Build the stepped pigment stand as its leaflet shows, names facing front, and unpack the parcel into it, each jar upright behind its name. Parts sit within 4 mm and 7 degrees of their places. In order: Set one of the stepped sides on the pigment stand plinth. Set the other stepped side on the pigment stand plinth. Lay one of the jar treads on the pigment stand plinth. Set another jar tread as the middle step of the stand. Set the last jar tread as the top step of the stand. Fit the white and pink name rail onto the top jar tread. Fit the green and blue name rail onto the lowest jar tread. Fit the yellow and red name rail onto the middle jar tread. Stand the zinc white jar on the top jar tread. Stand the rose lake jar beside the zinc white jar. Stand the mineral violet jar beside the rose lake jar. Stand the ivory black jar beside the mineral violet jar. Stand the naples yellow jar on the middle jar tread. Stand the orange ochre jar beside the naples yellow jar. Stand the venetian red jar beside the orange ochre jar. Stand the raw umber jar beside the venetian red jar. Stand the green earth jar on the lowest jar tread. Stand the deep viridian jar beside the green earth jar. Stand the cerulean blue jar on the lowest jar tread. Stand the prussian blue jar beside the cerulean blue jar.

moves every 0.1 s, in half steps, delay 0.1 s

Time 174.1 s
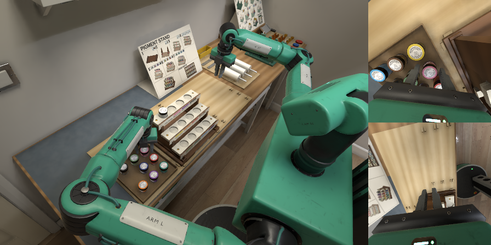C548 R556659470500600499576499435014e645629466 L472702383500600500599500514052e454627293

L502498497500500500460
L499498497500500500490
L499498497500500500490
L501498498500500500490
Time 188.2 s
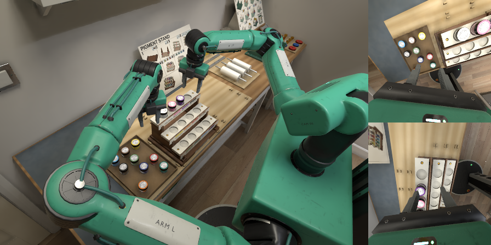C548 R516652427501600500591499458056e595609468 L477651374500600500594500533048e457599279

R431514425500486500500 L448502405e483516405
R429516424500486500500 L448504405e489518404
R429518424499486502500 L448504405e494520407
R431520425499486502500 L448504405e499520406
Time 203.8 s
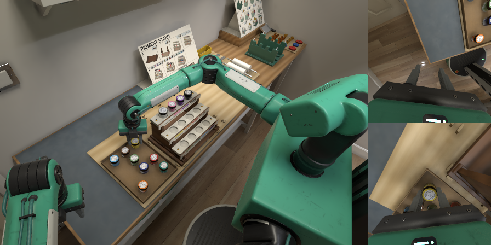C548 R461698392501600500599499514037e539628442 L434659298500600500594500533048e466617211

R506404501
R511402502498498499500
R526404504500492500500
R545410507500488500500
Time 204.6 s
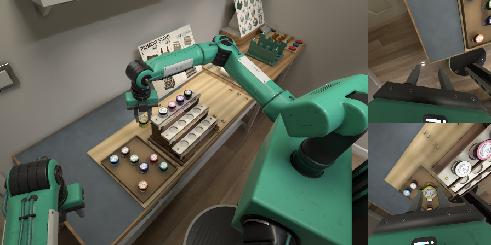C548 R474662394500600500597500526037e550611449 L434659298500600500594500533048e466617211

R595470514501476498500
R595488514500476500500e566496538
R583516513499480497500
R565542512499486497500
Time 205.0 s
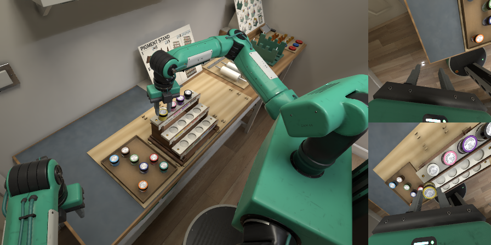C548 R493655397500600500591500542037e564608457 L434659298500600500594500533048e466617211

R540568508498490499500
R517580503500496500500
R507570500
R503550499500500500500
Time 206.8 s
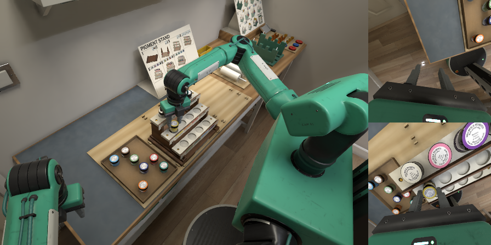C548 R503673399501600499587499549037e570617463 L434659298500600500594500533048e466617211

R503516499
R502516501
R502510501500500500515
hold
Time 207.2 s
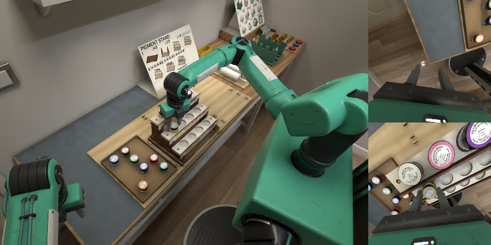C548 R503677399501600499587499549051e570619463 L434659298500600500594500533048e466617211

hold
hold
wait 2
R503484502 L511498509500502500504
R506464506 L524502522
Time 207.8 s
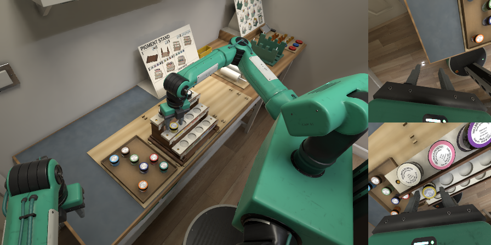C548 R503675399501600499587499549052e570619463 L435659299500600500595500532048e466617211

R514442520 L541512539500504500500
R524428538 L554524554500508500500
R535432557 L562530564500508500500e478492543
R544442574 L564536567500508500500
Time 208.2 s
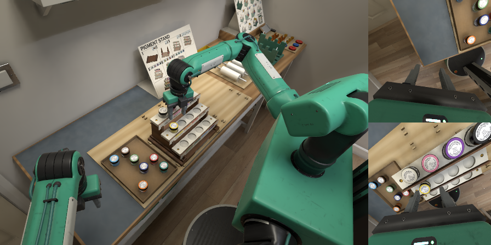C548 R507662407501600499587499549052e579614466 L445664310500600500596500528052e462616218

R549456581e581496521 L564538567500508500500
R551470585e583500518 L564540565500508500500
R553478586 L561542561501508498500
R552484588 L561546561501508498500
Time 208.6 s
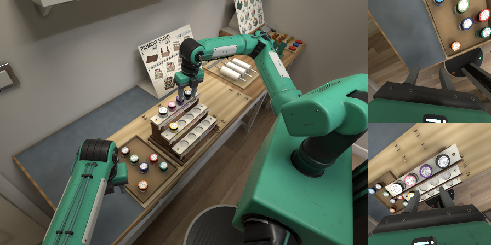C548 R516655423501600499587500549052e593614469 L458672323500600499597501523052e458616228

R552490588 L559548560502508501500e478508571
R553496589 L558552559502508501500e480510575
R553498589 L552554553500508500500e482518571
R552500588 L544558546501506498500e486522564
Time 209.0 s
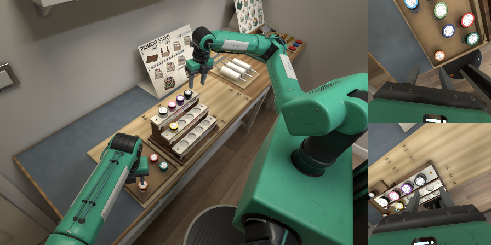C548 R529653446501600499587500549052e616620472 L471685338500600499599501516052e452619247

R550504587 L529550529e492522544
R551508585 L516540512502502501500
R552510584 L508524502
R547512576 L503510499
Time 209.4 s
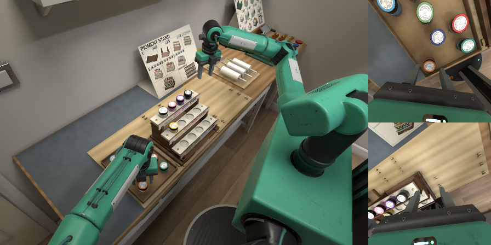C548 R540655466501600498587500549052e629625471 L476694342500600500599500514052e451622254

R536514560
R524514541e524506496 L499502497
R512510519e511498497
R505506503
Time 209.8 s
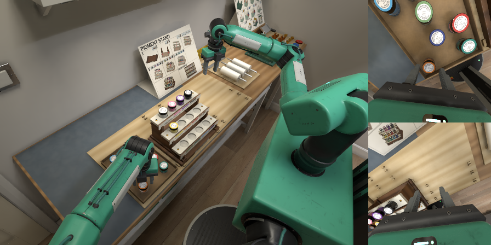C548 R546659476501600499587500549052e635627469 L476695342500600500599500514052e450623254

hold
R499500497
hold
hold
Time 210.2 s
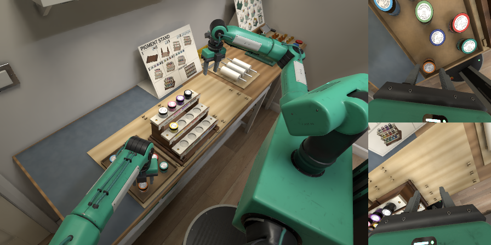C548 R546660476501600499587499549052e636627469 L476695342500600500599500514052e450623254

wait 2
R500496496
R500496493 L500500496
L499500494
hold
R500498496
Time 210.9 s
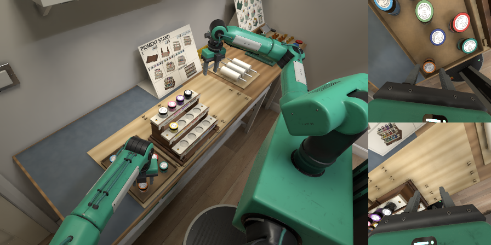C548 R546659475501600499587499549052e635627469 L476695342500600500599500514052e450623253

hold
hold
L501506498
L499516497
L499524497
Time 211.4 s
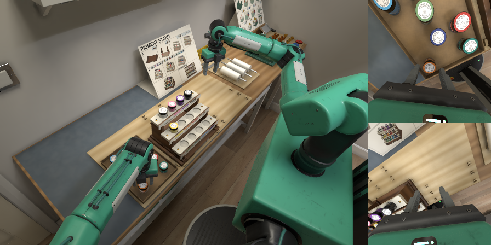C548 R546659475501600499587499549052e635627469 L476696342500600500599500514052e450623254

L499528497
L501522498
L502512497
hold
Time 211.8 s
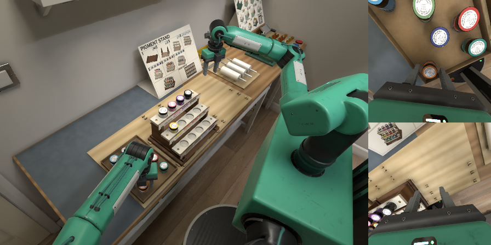C548 R546659475501600499587499549052e635627469 L476702342500600500599500514052e450627254

hold
L501498498500500500460
L500498500500500500460
L498498499500500500460
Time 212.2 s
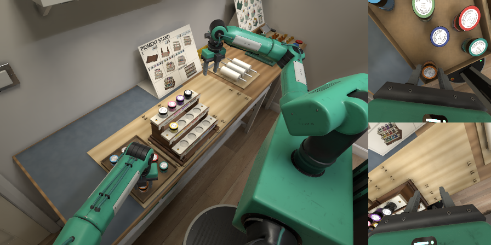C548 R546659475501600499587499549052e635627469 L476702342500600500599500514038e450627254

L499498497500500500490
L502498497500500500490
L502498497500500500490
hold
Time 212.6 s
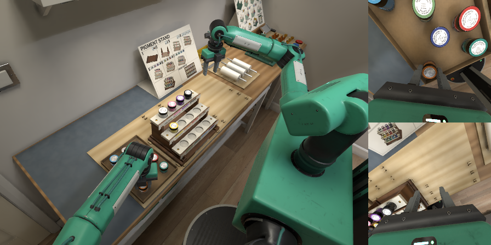C548 R546659475501600499587499549052e635627469 L476702342500600499599500514037e450627254

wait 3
L500482500
L504464505
L515444521500498500500
L528432543500496500500
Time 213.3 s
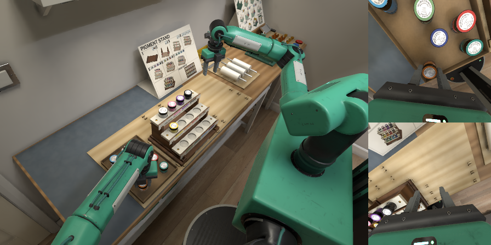C548 R546659475501600499587499549052e635627469 L476697343500600499599500514037e450623256

L534428559500496500500e504458566
L539432566500494500500e508458575
L542436570500494500500e510466579
L544438574503494499500e515468582
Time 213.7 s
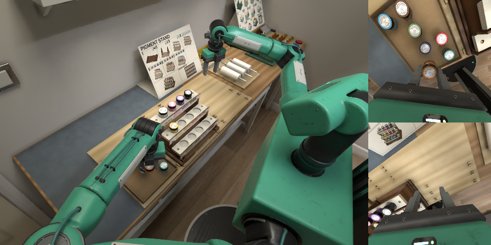C548 R546660475501600499587499549052e635627469 L484682357500600499598501518037e452615272

L545444577503494499500e520468585
L545448577500494500500
L545452579500492500500
L547456580502492501500
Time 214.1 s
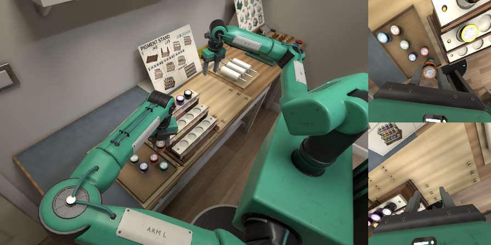C548 R546659475501600499587499549052e635627469 L492671372500600499598500522037e455609287

L549462581502494501500e540480588
L549470584502494501500e546482589
L550482587503492499500e549492589
L548498586503492499500e550504587
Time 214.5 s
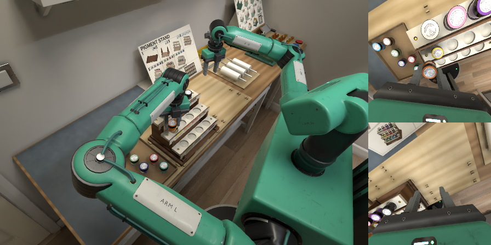C548 R546659475501600499587499549052e635627469 L503663391500600499596501528037e464604306

L542524573500494500500e545518577
L533548553500496500500e533530560
L517554529
L505546510
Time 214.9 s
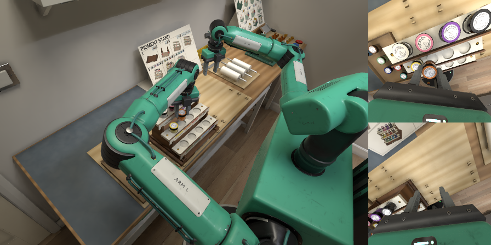C548 R546660475501600499587499549052e635627469 L512668408500600498595500532037e473607323

L501528498
L502514497
L501504498
hold
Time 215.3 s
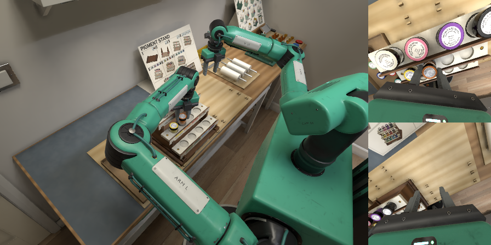C548 R546659475501600499587499549052e635627469 L513675410500600499595500533037e474611325

hold
L500498496
hold
hold
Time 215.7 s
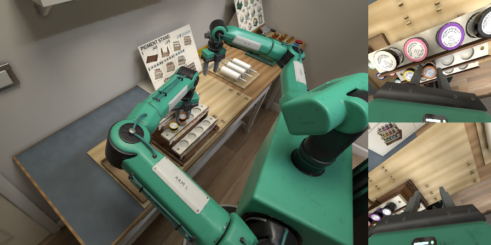C548 R546659475501600499587499549052e635627469 L513676410500600499595500532037e474611325

L502500497
L502504497
L500508496
L500512496
L499510497
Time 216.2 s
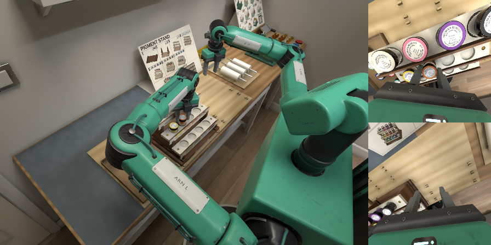C548 R546659475501600499587499549052e635627469 L513677409500600499595500532037e473613325

L501506498502498501511
L501502498
L500500496500500500500
hold
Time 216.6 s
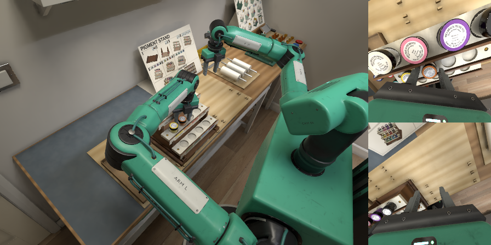C548 R546659475501600499587499549052e635627469 L513679409500600500594500533048e473613325

hold
L501498498
hold
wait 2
L501480498
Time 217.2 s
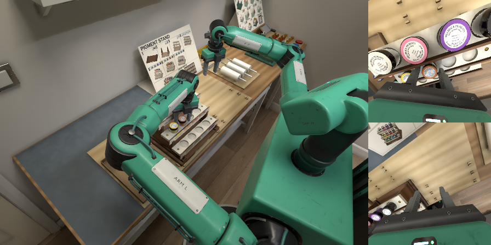C548 R546659475501600499587499549052e635627469 L513679409500600499594500533048e473613325

L499460497
L496434491e504466490
L490418482500502500504e500458481
L472430462500506500500e484466462
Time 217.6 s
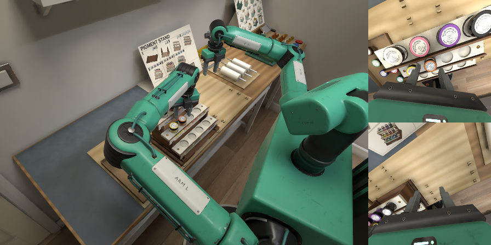C548 R546659475501600499587499549052e635627469 L511666408500600500595500532052e473606322

L455456440500510500500e466482441
L439488423500512500500e453500427
L435516418500512500500e449516419
L437538419500512500500e452524421
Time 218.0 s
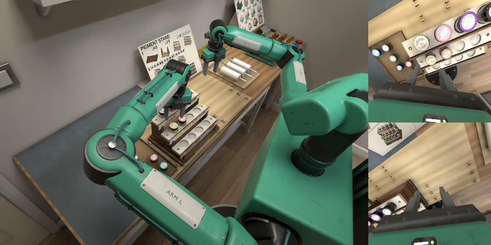C548 R546659475501600499587499549052e635627469 L499663393500600500597500524052e464605306

L441550424498512499500
L447562430498510499500
R501498498 L452574437500510500500
L462586451500508500500
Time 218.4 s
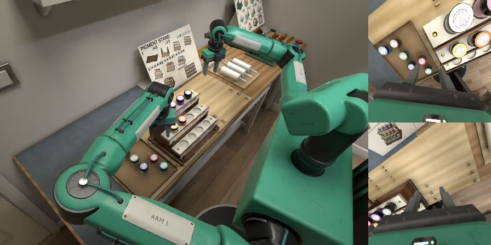C548 R546659475501600499587499549052e635627469 L487676378500600500599500516052e455614290

L476590467e486542477
L488576481499502502500e493534493
L497554493e497530505
L501530498
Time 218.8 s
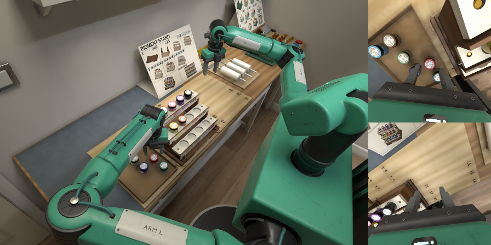C548 R546659475501600499587499549052e635627469 L484692373500600500599500514052e453620286

L501512498
hold
L501500498
L501500498
hold
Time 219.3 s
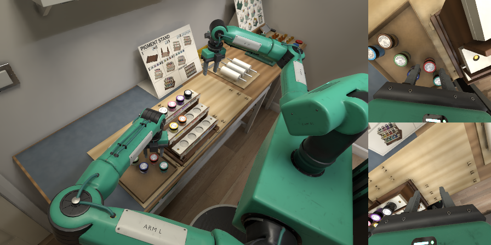C548 R546659475501600499587499549052e635627469 L484695374500600500599500514052e453623287

hold
hold
L499508497
L499518497
L501526498
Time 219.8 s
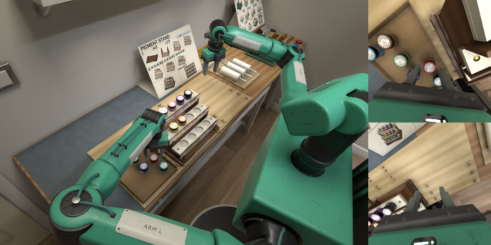C548 R546659475501600499587499549052e635627469 L483697373500600500599500514052e452624287

L501526498
L502518497
L500510496
hold
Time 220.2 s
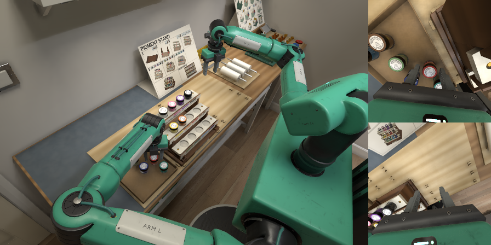C548 R546659475501600499587499549052e635627469 L484702374500600500599500514052e452627287

hold
L501498498500500500460
L501498498500500500460
L501498498500500500460
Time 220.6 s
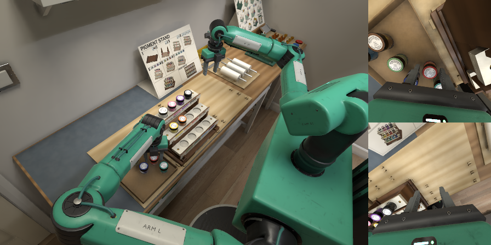C548 R546659475501600499587499549052e635627469 L483702373500600499599500514040e452627287

L501498498500500500490
L501498498500500500490
L501498498502500501490
hold
hold
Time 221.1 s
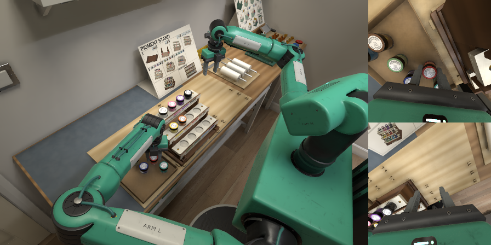C548 R546659475501600499587499549052e635627469 L483702374500600500599500514037e452627288

hold
hold
L502482497
L502460497
L499432497e503462495
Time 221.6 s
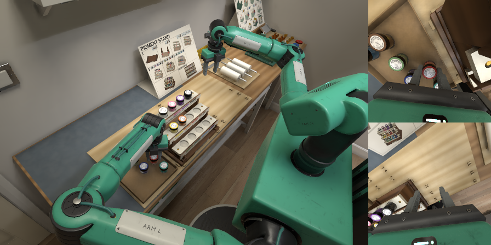C548 R546659475501600499587499549052e635627469 L484698373500600500599500514037e452625287

L501408498e507448497
L509396508e510448506
L517396518498498499500e515450518
L530404532498496499500e520454536
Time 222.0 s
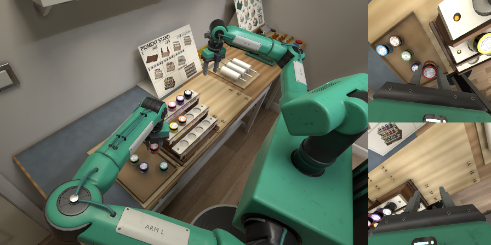C548 R546659475501600499587499549052e635627469 L485680375500600500599500514037e454616286

L540412546500494500500e527456552
L550424556500492500500e533462565
L556436562500492500500e539466573
L561450568502492501500e545472577
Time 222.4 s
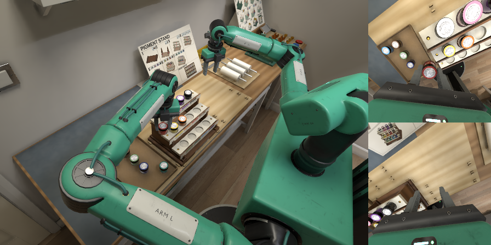C548 R546659475501600499587499549052e635627469 L496660388500600499598500520037e462604301

L563460574502490501500e549482581
L566476576501490498500e554490585
L567492579501490498500e558496585
L566514576502492501500e558510582
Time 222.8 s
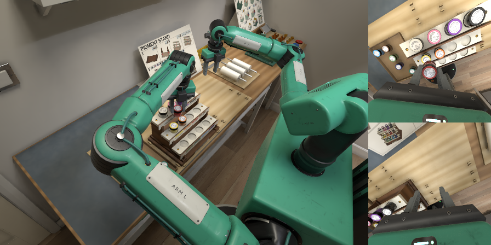C548 R546659475501600499587499549052e635627469 L508655403500600499596500526037e470601315

L562536571502492501500e556522577
L550560556503492499500
L534576540503494499500
L518570520
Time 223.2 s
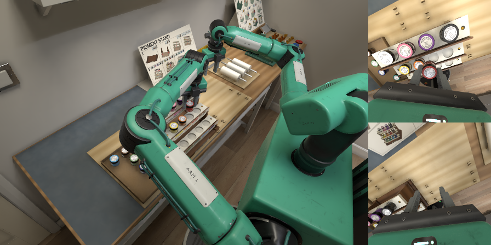C548 R546659475501600499587499549052e635627470 L521667419500600499595500533037e483607333

L506554506
L503530499
L502512497
L500504496
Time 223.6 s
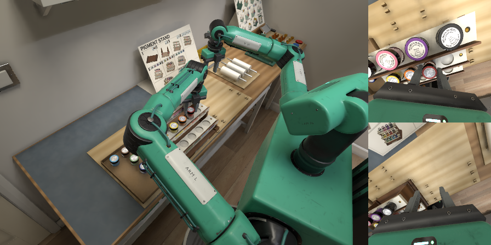C548 R546659475501600499587499549052e635627469 L522675420501600500594500533037e483612335

hold
hold
L501498498
hold
hold
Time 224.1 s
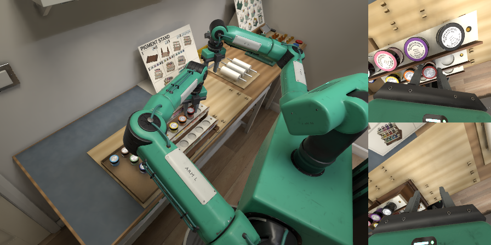C548 R546659475501600499587499549052e635627469 L522676420501600500594500533037e483612335

L500500496
L500504496
L499508497e504500505
L501510498
L502508497
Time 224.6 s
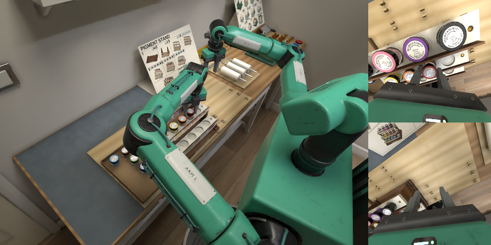C548 R546659475501600499587499549052e635627469 L522677420500600500594500533037e483612335

L502508497500500500511
hold
hold
hold
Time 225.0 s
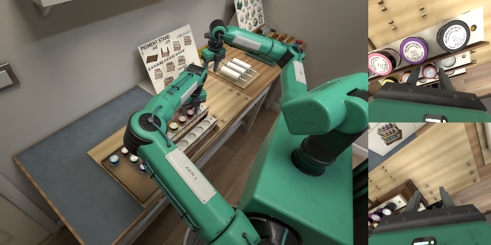C548 R546659475501600499587499549052e635627469 L522679420501600500594500533048e483613335

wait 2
R494486491500500500504 L499482497
R484474481500502500500 L499462494
R464470459500504500500 L493436481
R443472439500506500500 L485420467
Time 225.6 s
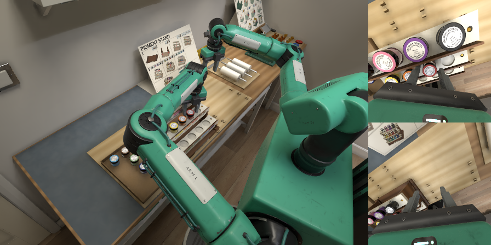C548 R543656473501600499588500548056e630625470 L521673420500600500594500533048e482609333

R431478429502508501500 L471424444e473456455
R428486426500508500500 L461436427
R429490424500508500500e421476503 L453452415
R427494425500508500500e418474499 L451464411
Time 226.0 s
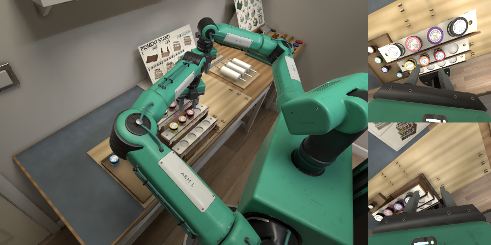C548 R528652458502600499590499543056e614619472 L514658407500600500594500533048e473601319

R427498425499508502500e416480495 L450474406
R428500426499508502500e416480491 L450480406
R428502426500508500500e410484487 L448486405
R427502425502508501500e412484483 L449490403
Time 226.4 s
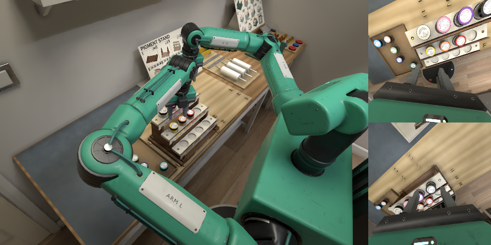C548 R513653443501600499593499538056e600616470 L505653390500600500594500533048e465599304

R427506425501508503500 L447492402
R428508426499508502500 L448494405
R429510424500508500500 L448498405e476510401
R428512426500508500500 L446502404e483510398
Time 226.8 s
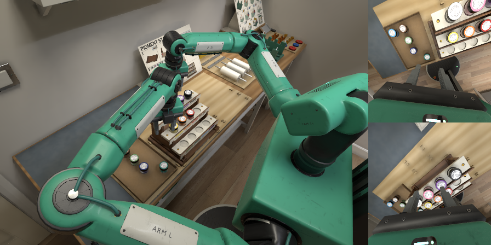C548 R495655425501600499595499531056e575612464 L491652366500600500595500533048e456600276

R430516427499508502500 L448502405
R430518427499508502500 L450504406
R429520428501508503500 L450504406
R429524428502508501500e417502447 L448506405e504524397
